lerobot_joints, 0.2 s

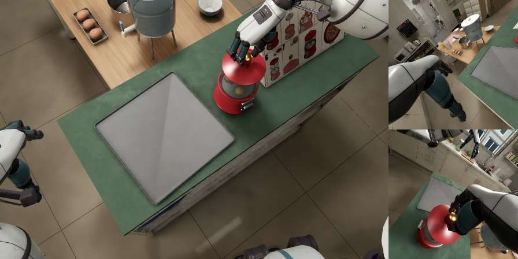R joints 130 20 -77 81 119 -78 -42, 725 121 260, 0 1 -100, -25 97 1, 25, tips 21 35 153, 34 81 155, 9 80 155. L joints 30 76 55 102 82 -105 0, 492 696 326, 0 0 -100, -100 0 0, 119, tips 21 14 152, 30 -130 154, 6 -130 154. Torso joints 339. Camera 271 401 962, 34 -10 -93, -21 -98 3
{"right_j1.pos": 130.3, "right_j2.pos": 20.2, "right_j3.pos": -77.2, "right_j4.pos": 80.9, "right_j5.pos": 119.2, "right_j6.pos": -78.0, "right_j7.pos": -41.7, "right_grip.pos": 21, "right_thumb_x.pos": 21.3, "right_thumb_y.pos": 35.1, "right_thumb_z.pos": 153.0, "right_index_x.pos": 33.6, "right_index_y.pos": 81.0, "right_index_z.pos": 154.9, "right_middle_x.pos": 9.4, "right_middle_y.pos": 80.2, "right_middle_z.pos": 154.9, "left_j1.pos": 29.5, "left_j2.pos": 75.6, "left_j3.pos": 55.3, "left_j4.pos": 102.0, "left_j5.pos": 81.9, "left_j6.pos": -105.4, "left_j7.pos": 0.0, "left_grip.pos": 100, "left_thumb_x.pos": 21.4, "left_thumb_y.pos": 13.5, "left_thumb_z.pos": 151.9, "left_index_x.pos": 29.9, "left_index_y.pos": -129.6, "left_index_z.pos": 153.6, "left_middle_x.pos": 5.7, "left_middle_y.pos": -130.1, "left_middle_z.pos": 154.5, "t1.pos": 339.0}

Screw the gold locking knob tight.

{"right_j1.pos": 130.3, "right_j2.pos": 20.3, "right_j3.pos": -77.2, "right_j4.pos": 80.9, "right_j5.pos": 119.2, "right_j6.pos": -78.0, "right_j7.pos": -41.7, "right_grip.pos": 7, "right_thumb_x.pos": 21.3, "right_thumb_y.pos": 39.3, "right_thumb_z.pos": 152.0, "right_index_x.pos": 33.7, "right_index_y.pos": 77.6, "right_index_z.pos": 154.0, "right_middle_x.pos": 8.4, "right_middle_y.pos": 76.8, "right_middle_z.pos": 154.0, "left_j1.pos": 29.5, "left_j2.pos": 75.6, "left_j3.pos": 55.3, "left_j4.pos": 102.0, "left_j5.pos": 81.9, "left_j6.pos": -105.4, "left_j7.pos": 0.1, "left_grip.pos": 100, "left_thumb_x.pos": 21.4, "left_thumb_y.pos": 13.5, "left_thumb_z.pos": 151.9, "left_index_x.pos": 29.9, "left_index_y.pos": -129.6, "left_index_z.pos": 153.6, "left_middle_x.pos": 5.7, "left_middle_y.pos": -130.1, "left_middle_z.pos": 154.5, "t1.pos": 339.0}
